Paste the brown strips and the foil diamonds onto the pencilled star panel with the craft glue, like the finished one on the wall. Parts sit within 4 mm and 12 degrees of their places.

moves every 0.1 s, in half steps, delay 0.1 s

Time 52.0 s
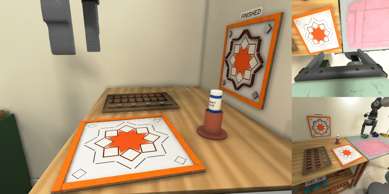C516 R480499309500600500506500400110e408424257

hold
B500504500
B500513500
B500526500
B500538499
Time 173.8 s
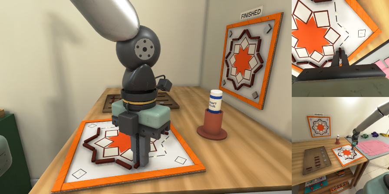C516 R498557326500600500583500444007e436435307

hold
R500502500502500501511
hold
R500502500500500500500
R500500500
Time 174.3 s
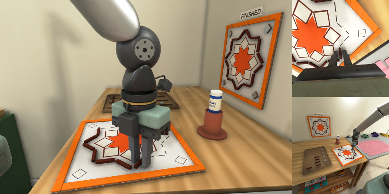C516 R498557326500600501583500444018e437435307

R500492500
R500480500
R500472515500498500506
R498472541500492500500
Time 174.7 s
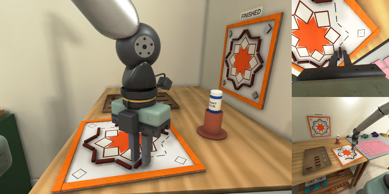C516 R498555326500600500583500444018e435434307

R495478570500488500500
R493482588500484500500
R492486598500480500500
R489490601500480500500
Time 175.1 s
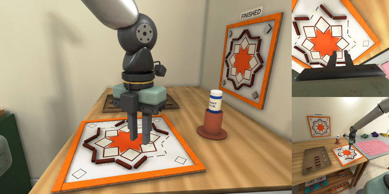C516 R497550340500600500587500451024e433433311

R489492601500480500500
R491494602500478500500
R492494600500478500500
R492496600500480500500
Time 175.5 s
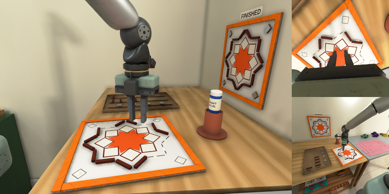C516 R495548363500600500594500466024e435436320

R493496601500480500500
R493498601502478501500
R491500602502478501500
R491500602501478498500
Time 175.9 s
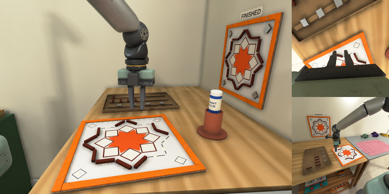C516 R493547385500600500598500481024e439441329

R491502602501478498500
R490502599500480500500
R492506600500480500500
R491508602500480500500
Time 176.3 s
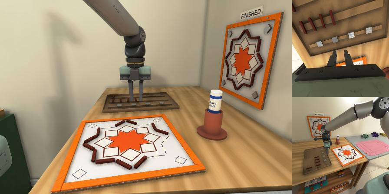C516 R491547408500600500600500498024e443450341

R493512590500482500500
R494514573502484501500
R496514551503490499500
R497512530501494498500
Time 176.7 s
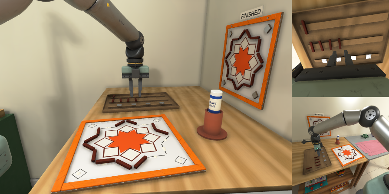C516 R489550427500600500599501512024e445462354

R498508514
R501504504
hold
hold
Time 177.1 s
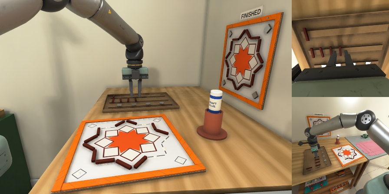C516 R489552432500600500599500515024e445465357

hold
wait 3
R500512500
R499524502500502500500
R499522502
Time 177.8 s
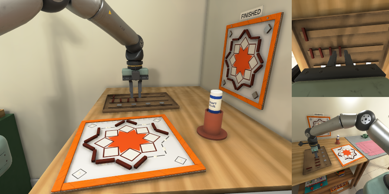C516 R489553432500600500599500514024e445465357

hold
R498502499
R498500499500500500482
R500500500
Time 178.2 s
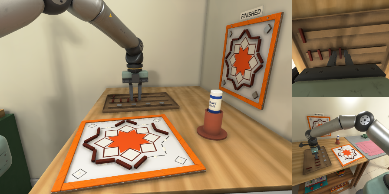C516 R488556432500600500599500514023e446466358

hold
hold
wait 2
R500488500
R501476496500502500500
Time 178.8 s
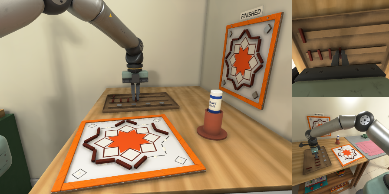C516 R488556432500600500599500514007e446466358

R504474474502510501500
R510478449500518500500
R514482429500526500500
R514488423499532502500
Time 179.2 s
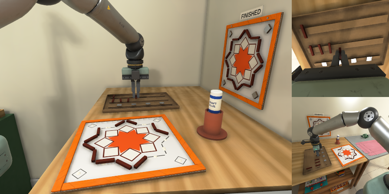C516 R490550426500600500600500506007e445461353

R515490419499536502500
R515492421500536500500
R515494421500534500500
R514496423500534500500
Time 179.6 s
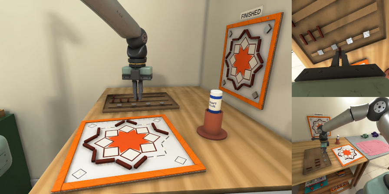C516 R493548409500600500598500480007e443451343

R514498423500534500500
R514498423500534500500
R513500425499534502500
R513500425497534501500
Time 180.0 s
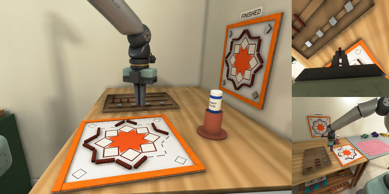C516 R496548391500600501589500455007e440444334

R514500423498534499500
R513500425500534500500
R513502425500534500500
R515502425500534500500
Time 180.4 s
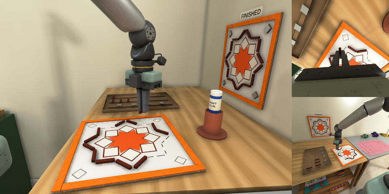C516 R499548374500600500575500433007e438440328

R513502425500534500500
R514504423500534500500
R513506425500534500500
R513508425499534502500
